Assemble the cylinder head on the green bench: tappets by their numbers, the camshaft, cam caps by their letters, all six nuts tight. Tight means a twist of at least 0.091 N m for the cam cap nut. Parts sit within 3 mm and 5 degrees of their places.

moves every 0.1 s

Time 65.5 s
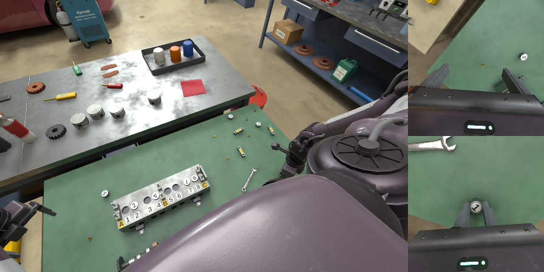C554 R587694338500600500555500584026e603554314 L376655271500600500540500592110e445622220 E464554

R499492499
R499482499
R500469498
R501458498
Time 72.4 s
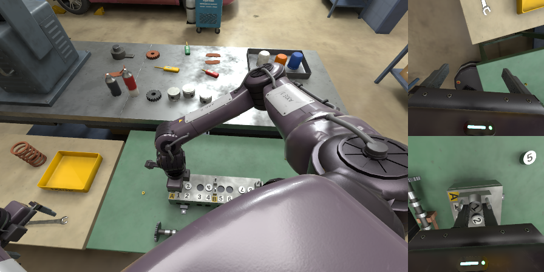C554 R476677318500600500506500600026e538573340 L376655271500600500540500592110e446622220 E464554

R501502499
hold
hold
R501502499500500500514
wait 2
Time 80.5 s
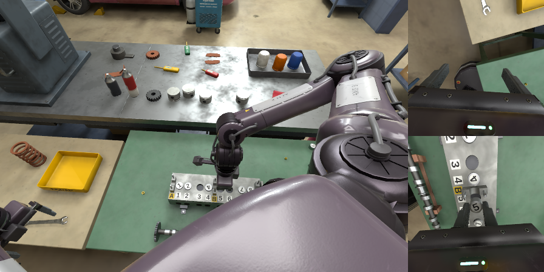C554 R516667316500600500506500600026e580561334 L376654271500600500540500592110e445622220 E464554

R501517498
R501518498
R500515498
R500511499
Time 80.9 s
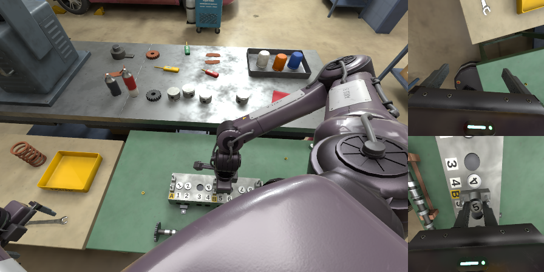C554 R516673315500600500506500600026e577564334 L376654271500600500540500592110e445622220 E464554

R500510499
R500508499
R500504499
hold
hold
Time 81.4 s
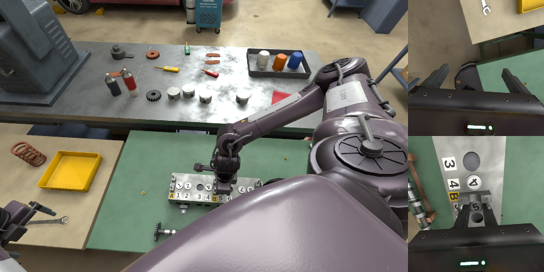C554 R516677316500600500506500600026e576566334 L376654271500600500540500592110e446622220 E464554

R500501499500500500514
hold
hold
hold
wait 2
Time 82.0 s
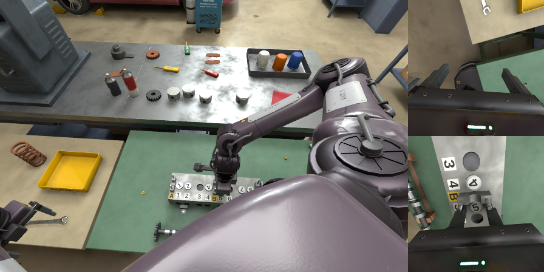C554 R516677316500600500506500600040e576566334 L376655271500600500540500592110e445622220 E464554

hold
hold
R500495499
R500487499
R500474499
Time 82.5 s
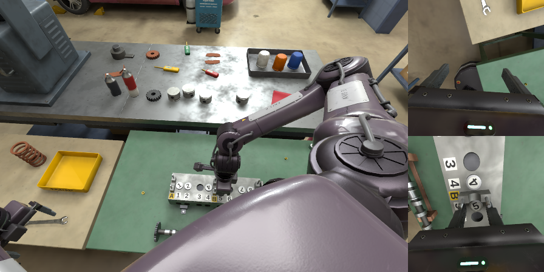C554 R516674315500600500506500600040e577565334 L376654271500600500540500592110e446622220 E464554

R500461499
R501461499
R501471499
R500483499
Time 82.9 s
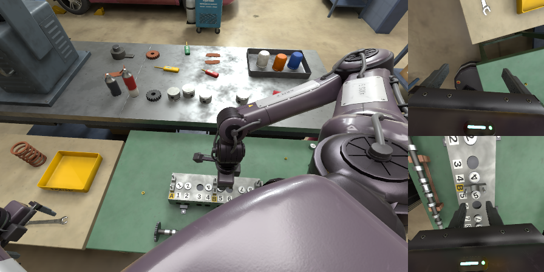C554 R517659316500600500506500600040e582559333 L376654271500600500540500592110e445622220 E464554

R499493499
R500498499
hold
hold
hold
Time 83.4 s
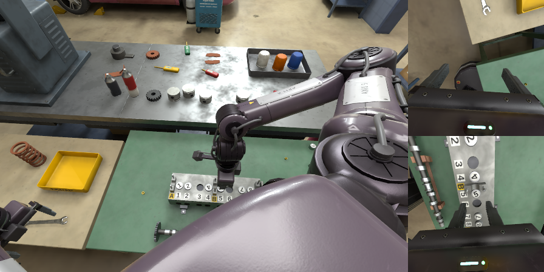C554 R516657315500600500506500600040e582559332 L376654271500600500540500592110e445622220 E464554

hold
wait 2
B498496496
B492486486
R502500499 B484473474
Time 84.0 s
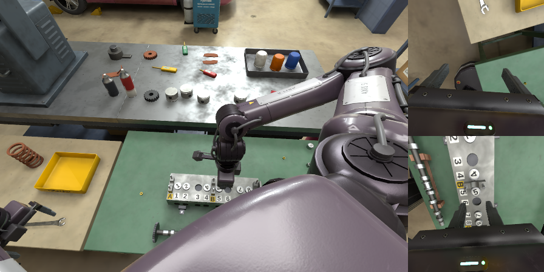C554 R518657315501600500506500600040e585559333 L377655271501600500540499592110e448622221 E464554

B477463464
B473458458
B474459459
B479466467
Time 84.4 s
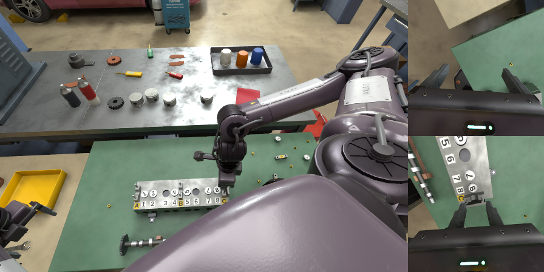C554 R516658315500600500506500600040e581559331 L376654270500600500540500592110e444622219 E464554

B487479479
hold
hold
hold
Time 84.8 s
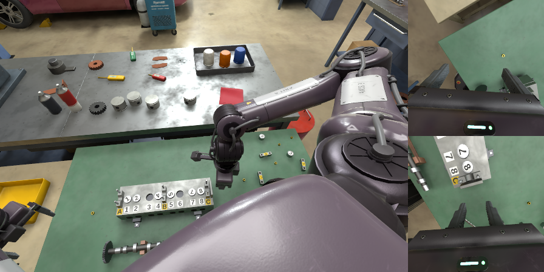C554 R515658315500600500506500600040e579559333 L374655270500600500539500592110e443622220 E464554

hold
hold
hold
hold
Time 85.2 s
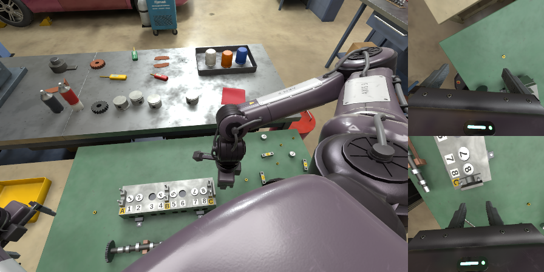C554 R516658315500600500506500600040e582559332 L376654271500600500540500592110e445622220 E464554

hold
hold
hold
R506500505
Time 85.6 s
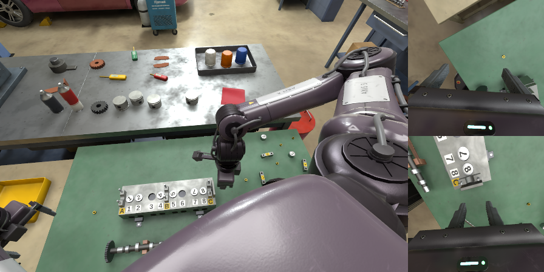C554 R517658315500600500506500600040e582559332 L376655271500600500540500592110e446622220 E464554

R513502513
R522505525500501500500
R529506534
R532507539500501500500
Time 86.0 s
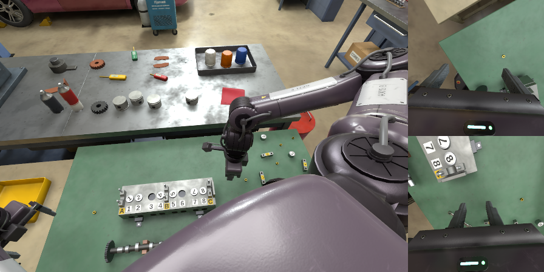C554 R525660326500600500507500600040e591556327 L376654271500600500540500592110e445622220 E464554

R533508540500502500500
R533508540
R533508540501501500500
R532510540501501500500
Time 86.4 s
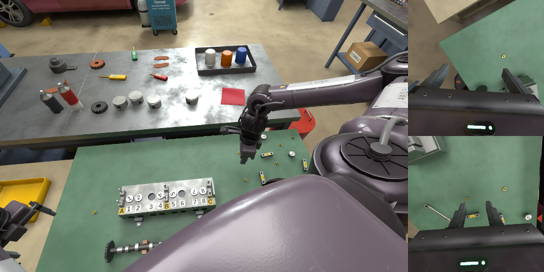C554 R539664345500600500509500600040e597554321 L376654271500600500540500592110e445622220 E464554

R533511540500502500500
R533511540
R532512540501501500500
R532513539501501500500
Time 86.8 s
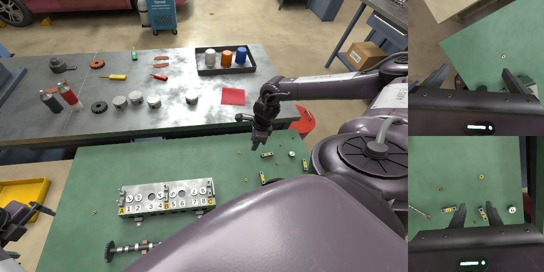C554 R554669364500600499511501599040e596555322 L376654271500600500540500592110e445622220 E464554

R532514538501502500500
R532514539e481508517
R531515538
R526515534501501499500
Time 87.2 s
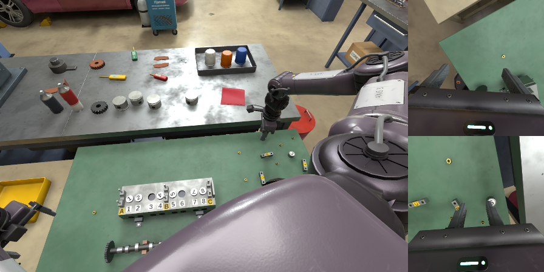C554 R568677382499600500512500599040e588559328 L376655271500600500540500592110e445622220 E464554

R521518523
R512518513
R505517504501501500500
R501510499
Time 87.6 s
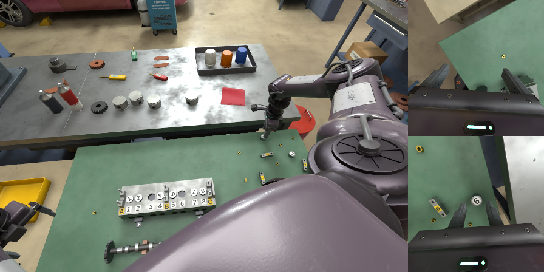C554 R574684389500600500513500599040e580566332 L376655270500600500540500592110e445622220 E464554

hold
hold
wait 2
R500498499
hold
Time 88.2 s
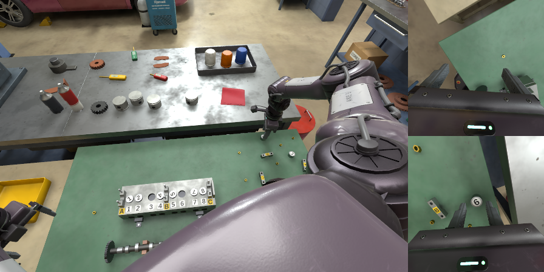C554 R574686389500600500514500599040e580566332 L376655271500600500540500592110e445622220 E464554

R500498499
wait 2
R501506499
R501513499
R500516498
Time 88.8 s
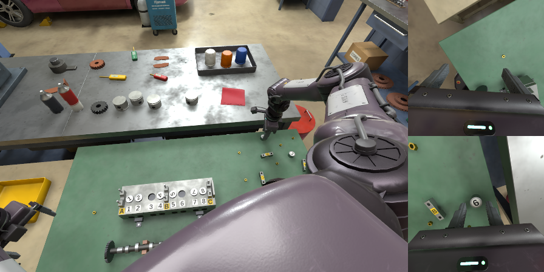C554 R574689390500600500514500599040e578568332 L376655271500600500540500592110e445622220 E464554

R500514499
R500508499
hold
R500498498500500500500
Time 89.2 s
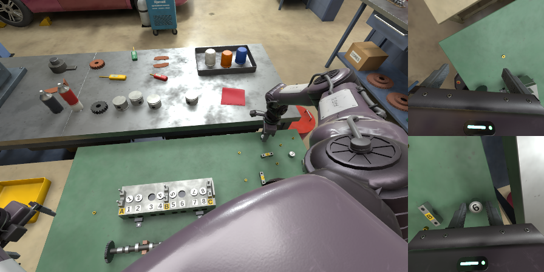C554 R574693389500600500514500599040e575572333 L376655271500600500540500592110e445622220 E464554

R500498498500500500460
hold
hold
hold
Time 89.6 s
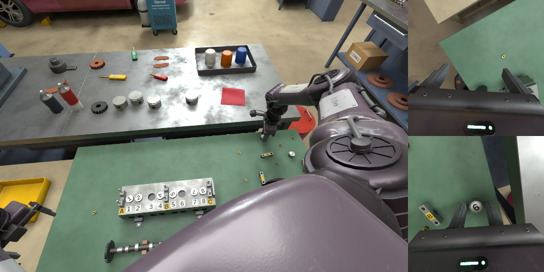C554 R574693389500600500514500599032e575572333 L376655271500600500540500592110e445622220 E464554

hold
hold
hold
hold
R497491497
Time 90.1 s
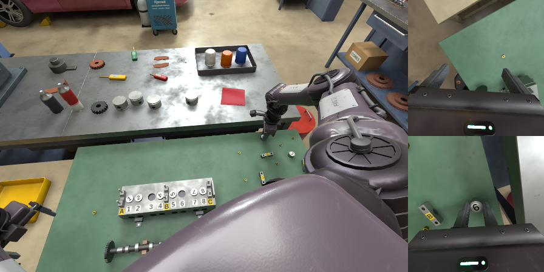C554 R574693389500600500514500599026e575572333 L376655271500600500540500592110e445622220 E464554

R493483493500499500500
R482479484500498500500
R470477475500498500500
R464477469500498500500
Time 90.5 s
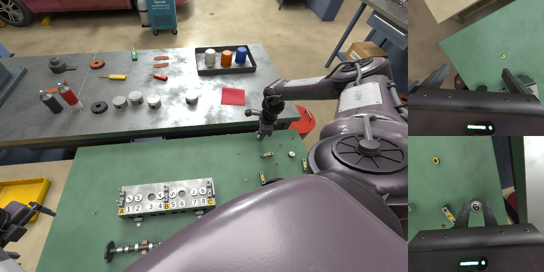C554 R567685383500600500512500599026e583564330 L376655270500600500540500592110e445622220 E464554

R461479467500497500500
R460480467499497500500
R461481467499497500500
R461481468500497501500
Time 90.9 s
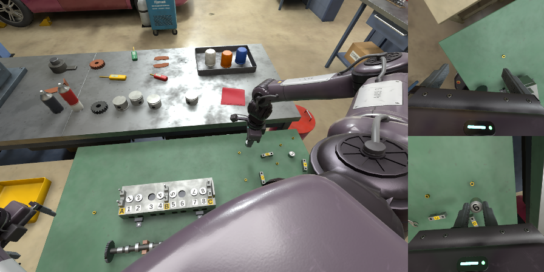C554 R548675367500600500507500600026e589559327 L376655271500600500540500592110e445622220 E464554

R461481467500497500500
R461482467499497500500
R460483467499497500500e491498508
R460483467500497500500
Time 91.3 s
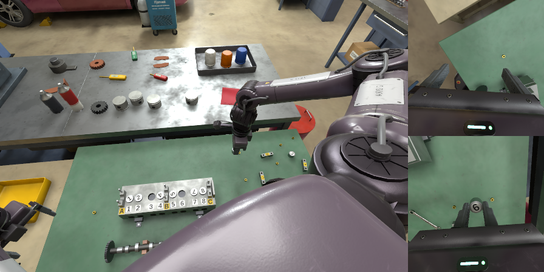C554 R530667353500600500502500600026e588557328 L376654271500600500540500592110e445622220 E464554

R460483467500497500500
R461485466500496500500
R461486467500496500500
R460488466499497500500
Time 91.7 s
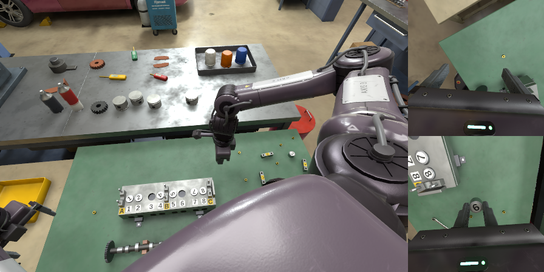C554 R515662340500600500497500600026e581559333 L376654271500600500540500592110e445622220 E464554

R459490466500497500500e465504518
R459494466500497500500
R459499466500497500500
R460505465500497500500
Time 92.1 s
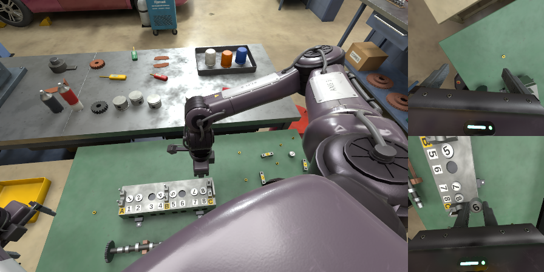C554 R495660323500600500492500600026e563562340 L376654271500600500540500592110e446622220 E464554

R461509466500497500500
R464513470500497500500
R469515474500497501500
R482516484
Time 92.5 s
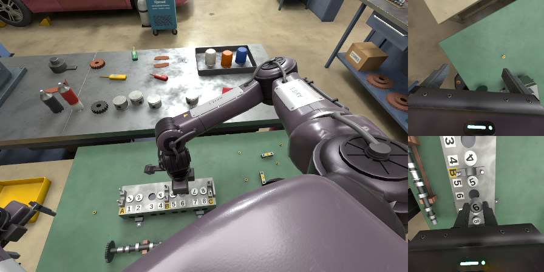C554 R480666310500600500488500599026e543570341 L376655271500600500540500592110e446622220 E464554

R494515493
R500509498
hold
hold
